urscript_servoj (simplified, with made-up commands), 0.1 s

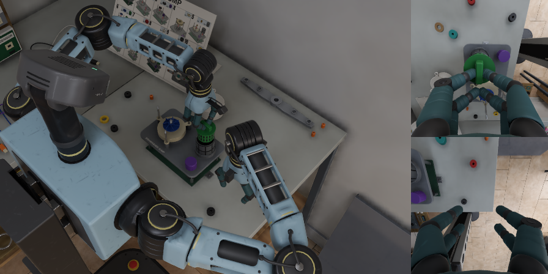R joints 80 70 -71 136 -86 99 -25, 343 -225 202, 0 0 -100, 0 -100 0, 55, tips 19 -36 131, 19 36 131, -19 35 131, -19 -36 131. L joints 104 16 -97 95 -77 86 -103, 433 -4 209, 0 0 -100, -100 0 0, 6, tips 19 11 130, 19 -12 131, -19 -6 128, -19 5 128. Torso joints 749. Base. Camera -145 -567 1230, 43 41 -81, 68 -73 0
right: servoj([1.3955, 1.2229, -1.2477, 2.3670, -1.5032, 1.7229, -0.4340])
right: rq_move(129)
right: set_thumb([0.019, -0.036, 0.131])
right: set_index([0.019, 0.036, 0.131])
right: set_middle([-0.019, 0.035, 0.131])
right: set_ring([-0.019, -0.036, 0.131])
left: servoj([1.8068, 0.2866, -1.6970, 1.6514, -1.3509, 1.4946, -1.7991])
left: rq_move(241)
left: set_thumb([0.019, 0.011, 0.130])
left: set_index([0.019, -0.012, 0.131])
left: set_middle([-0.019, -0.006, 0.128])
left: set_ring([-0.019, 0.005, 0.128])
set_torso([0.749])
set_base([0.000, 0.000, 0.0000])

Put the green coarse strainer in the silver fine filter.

right: rq_move(128)
right: set_middle([-0.019, 0.036, 0.131])
left: servoj([1.8010, 0.2718, -1.7101, 1.6434, -1.3601, 1.4989, -1.8041])
left: rq_move(255)
left: set_thumb([0.019, -0.001, 0.125])
left: set_index([0.019, 0.009, 0.121])
left: set_middle([-0.019, 0.007, 0.121])
left: set_ring([-0.019, -0.007, 0.121])
